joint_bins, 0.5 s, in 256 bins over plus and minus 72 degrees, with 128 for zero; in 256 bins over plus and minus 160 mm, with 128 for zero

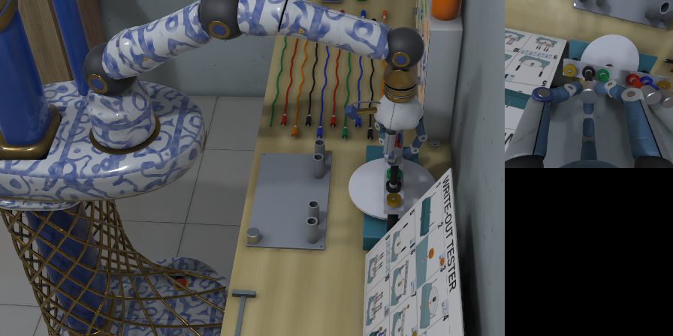R joints 18 51 12 54 -9 76 -76, 649 -135 217, 0 0 -100, 38 93 0, 22, tips 0 -20 146, 16 10 146, -17 9 146. Torso joints 575. Base. Camera 544 -1331 1302, -11 72 -68, 99 8 -7

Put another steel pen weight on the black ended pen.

128 129 128 130 128 126 128 14 128 128 128 129 127 128 128 128 128 128 128 128 128
